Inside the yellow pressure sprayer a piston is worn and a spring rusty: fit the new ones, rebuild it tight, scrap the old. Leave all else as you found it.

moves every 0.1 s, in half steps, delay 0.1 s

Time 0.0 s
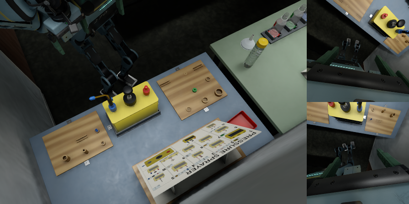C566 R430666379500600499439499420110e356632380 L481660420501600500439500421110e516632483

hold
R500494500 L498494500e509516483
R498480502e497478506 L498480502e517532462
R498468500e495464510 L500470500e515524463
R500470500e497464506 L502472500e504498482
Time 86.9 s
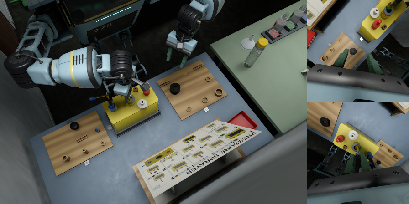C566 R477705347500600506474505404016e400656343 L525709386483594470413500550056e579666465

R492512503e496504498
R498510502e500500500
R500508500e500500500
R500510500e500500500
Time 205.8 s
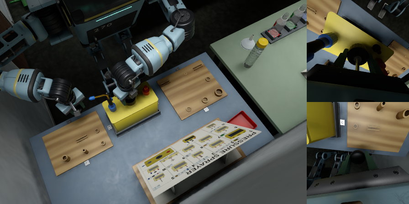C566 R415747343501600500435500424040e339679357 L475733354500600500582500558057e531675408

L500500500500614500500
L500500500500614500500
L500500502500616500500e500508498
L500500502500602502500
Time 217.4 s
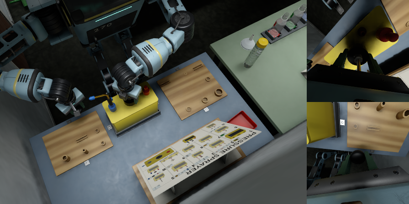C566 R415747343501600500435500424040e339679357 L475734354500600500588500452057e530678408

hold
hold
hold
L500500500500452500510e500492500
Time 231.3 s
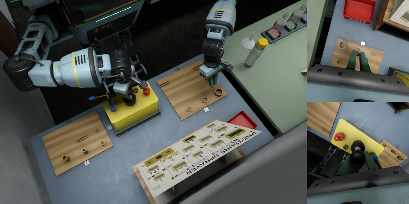C566 R476713352501600501474501403040e399658342 L573742377521593470418500443012e579665465

hold
R498498500
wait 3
R500500500500500502524
hold
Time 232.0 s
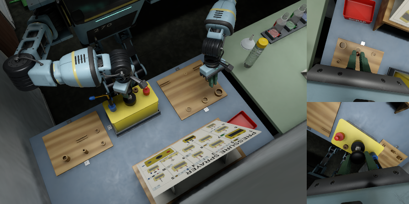C566 R476713352500600500474500403045e399658342 L573742378521593470418500443012e579665465

hold
hold
R500490500
R500466498
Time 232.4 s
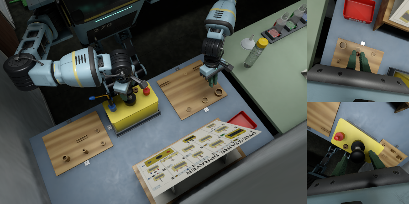C566 R476712352500600501474500403064e399658342 L573742378521593470418500443012e579665465

R492446505e489472509
R472442520e471466510
R445444537e451468510
R418450549500502500500e427476510
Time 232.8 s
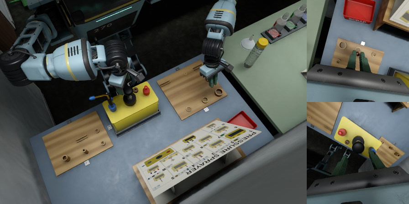C566 R470700356500600500474500403064e393651344 L573742378521593470418500443012e579665465

R395462547500508500500e405486512
R384476526500516500500e389500515
R377486498502526502500e379514520
R377498470502536502500e376532524
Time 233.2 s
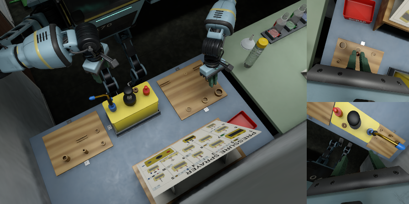C566 R446694362501600500463500407064e370651348 L573742378521593470418500443012e579665465

R382508452502540502500e380540532
R383512445500540502500
R385510445500540502500
R389510447500540502500
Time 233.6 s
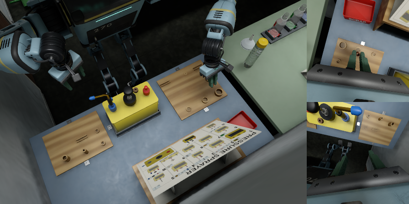C566 R421696351501600500438501422064e346661355 L573742378521593470418500443012e579665465

R404508454500534502500
R431506468500524502500
R460504479500516502500
R483502489
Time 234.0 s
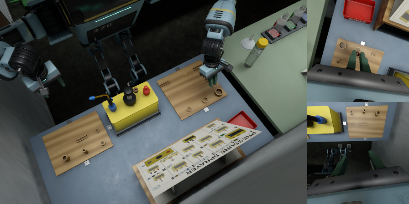C566 R405697344500600501424501435064e335669362 L573742378521593470418500443012e579665465

hold
hold
hold
B507500500
B522500500
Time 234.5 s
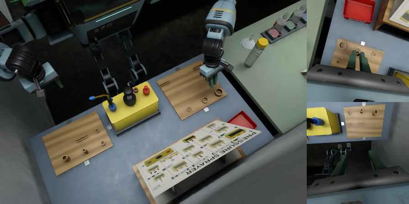C566 R405697343500600500423500436064e335669362 L573741377521593470418500443012e580665464

B536500500
R507506489 B541500500
B536500500
B521500500
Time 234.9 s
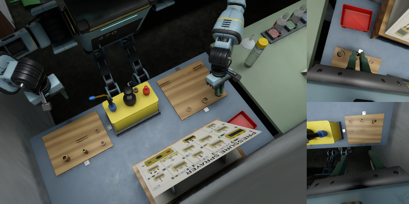C566 R414698328499600501423500436064e343669348 L582743362521593470418500443012e588665451

hold
hold
hold
hold
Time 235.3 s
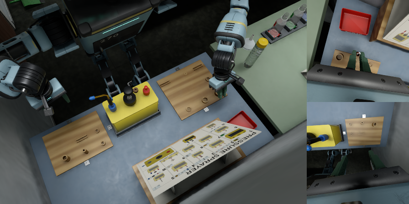C566 R413697329500600500423500436064e344669347 L582742363521593470418500443012e588665449

hold
hold
hold
L515510493
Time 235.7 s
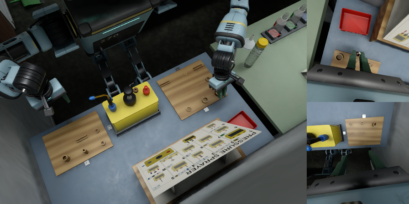C566 R414697328500600500423500436064e344669347 L582742362521593470418500443012e588665449

L535526483
L558542469498500498500
L579552459
L587558455498500498500e492544456
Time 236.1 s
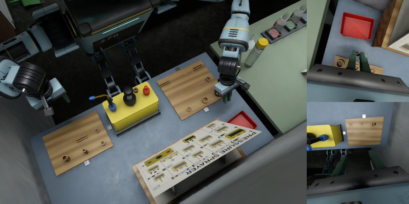C566 R414697328500600500423500436064e344669347 L594750356521593469418500443012e588671445

L589560455498500498500e488546451
L589558455e483554445
L585558457496500498500e479562446
L565558465
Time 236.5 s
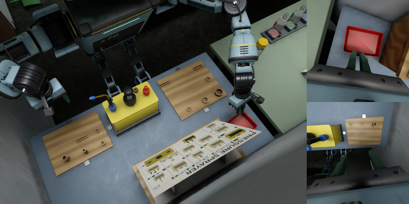C566 R414697328500600500423500436064e344669347 L612763346522592468418500443012e585682433

L544556476498500496500
L523558488
L510552495
L502542498
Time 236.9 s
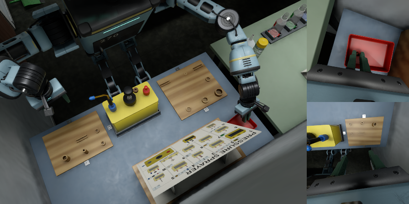C566 R414697328500600501423500436064e344669347 L618775343523592468418500443012e580693427

L500528500
L500512500
hold
hold
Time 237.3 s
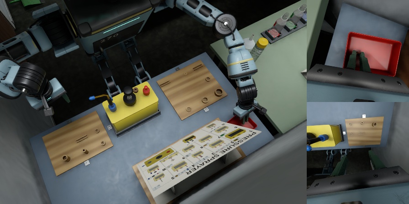C566 R414697328500600501423500436064e344669347 L618778343523592467418500443012e579696426

hold
L500506500
L500512500
hold
hold
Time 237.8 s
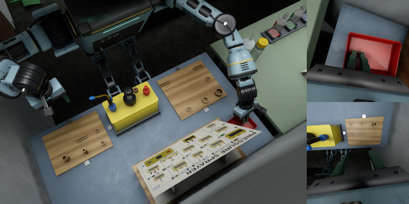C566 R414697328500600500423500436064e344669347 L619779343523591467418500443012e579696426

hold
L498508502
L498504502502500502513
hold
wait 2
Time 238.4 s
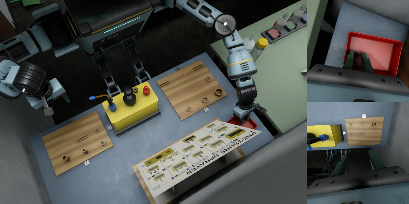C566 R414697328500600501423500436064e344669347 L619779343523592468418500443025e579697426

L498496500
L493476507
L485452517e525444532
L471432533
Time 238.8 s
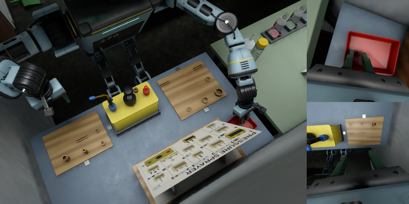C566 R414697328500600501423500436064e344669347 L617774345523592467418500443025e582691429

L453424544500500500515
L436426553500500502500e535444581
L419436561
L411442564
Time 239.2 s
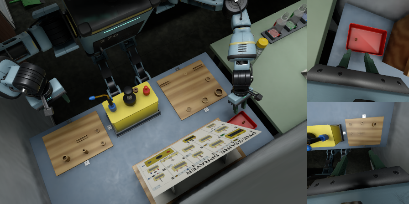C566 R414697328500600501423500436064e344669347 L604759356523592467418500443040e589678445

L405442564
L403444562e509466555
Re500494502 L400444556502502500500e504466544
L397442547502506502500e498468524
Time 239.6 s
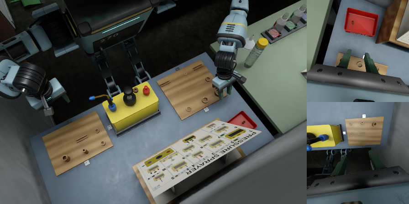C566 R414697328500600501423500436064e344668347 L583746369523591466418500443040e591670457

L393446537502508502500
L388442523500510500500
L383446514500512500500
L382444508502514502500e480458455
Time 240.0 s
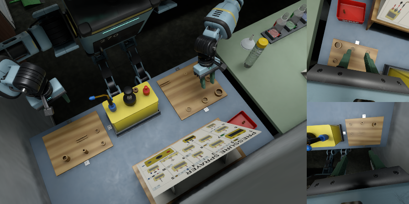C566 R414697328500600501423500436064e344669347 L560734375521591465414500449040e590664456

L382446506502516502500e476450450
L382446506500516500500e469450442
L382446506500516500500e461448437
L382452504500514502500
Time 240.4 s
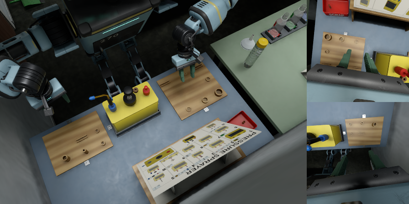C566 R414697328500600500423500436064e344669347 L534722377517591463409500459040e583653445

L378460502502512502500
L376474500500508500500e430456411
L373490496500506500500e416460405
L375510492e406476401
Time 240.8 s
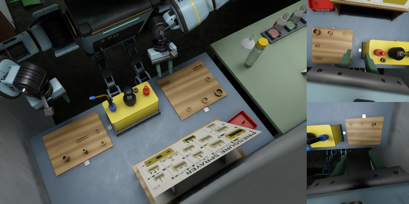C566 R414697328500600500423500436064e344669347 L508717377514591462406500465040e568644426

L380530486e399496400
L396552478e406516407
L413566471498500500500
L440562473
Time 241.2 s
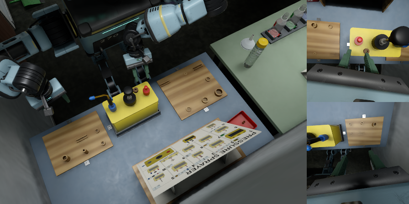C566 R414697328500600500423500436064e344669347 L485727373514592462406500465040e547646406

L464546481
L485526489
hold
hold
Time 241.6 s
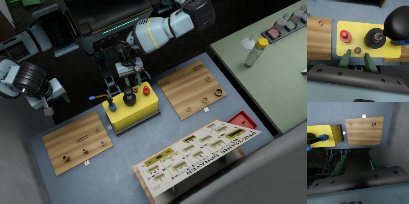C566 R414697328500600500423500436064e344669347 L480733370514591462406500466040e542650400

hold
L500500500
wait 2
L502512496500500498493
L503524494
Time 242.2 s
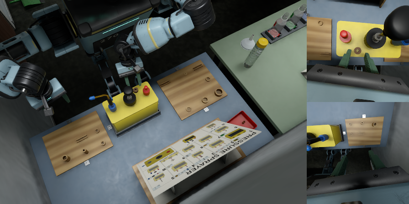C566 R414697328500600500423500436064e344669347 L480734370514591462406500466036e542651400

L505528490
L505522490
L503514494
hold
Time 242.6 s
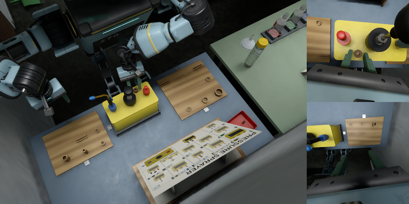C566 R414697328500600501423500436064e344669347 L481739368515591462406501466033e542654399

hold
L500500500500500500486
hold
hold
hold
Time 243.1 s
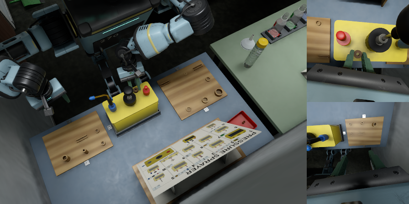C566 R414697328500600501423500436064e344669347 L481739368515591462406501466023e542654399

hold
L500500500500500500494
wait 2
L497476508e499480508
L494448519e501462518
L494420529e510448529
L505410534e523444540
